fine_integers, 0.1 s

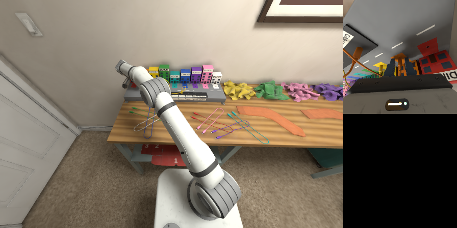R 742 383 60, 48 -27 -83, 50 86 1, 26. Base. Camera 1 152 578, 65 1 -76, 2 -100 0
74197,38269,6026,6728,24800,-1940,2612,0,0,0

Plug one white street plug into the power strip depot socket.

73912,38417,6441,6673,24815,-1924,2612,-7,-5,6
